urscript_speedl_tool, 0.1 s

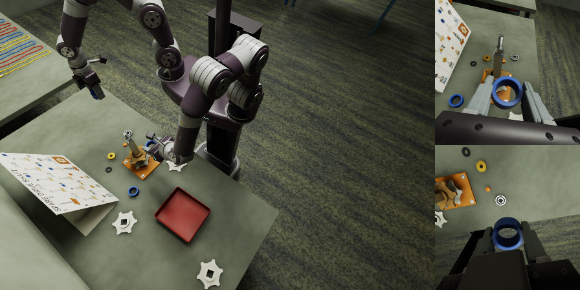R -507 687 674, 0 100 -1, -80 1 60, 47. L -242 735 439, -67 56 49, 59 0 81, 47. Base. Camera 1001, 4 85 52, 100 -4 0

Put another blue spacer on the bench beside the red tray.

speedl(in_tool([0.000, 0.000, 0.000, 0.00, 0.00, 0.00]), a=5) # right
rq_move(155) # right
speedl(in_tool([-0.223, 0.040, -0.079, 0.00, 0.00, 0.00]), a=5) # left
rq_move(154) # left
set_base([0.000, 0.000, 0.00])
